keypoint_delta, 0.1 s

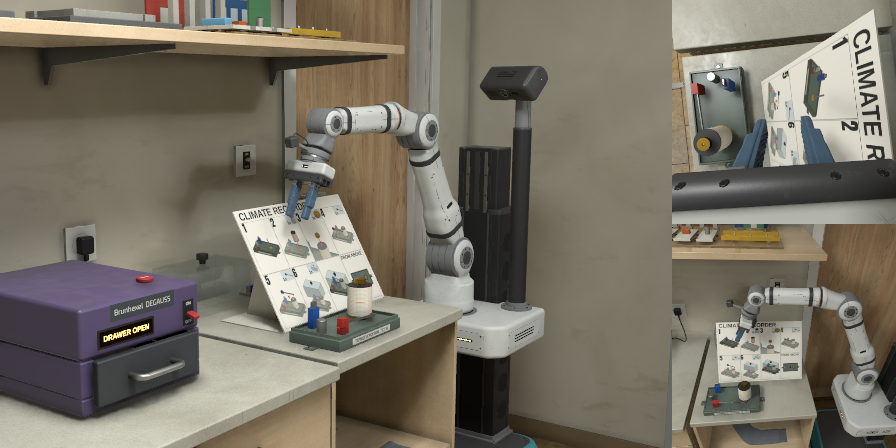R -87 296 2062, -27 92 -29, -80 -4 60, 36. Camera 555, 0 15 99, 100 0 0

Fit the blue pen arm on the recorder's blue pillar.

R478474540496499499497498500
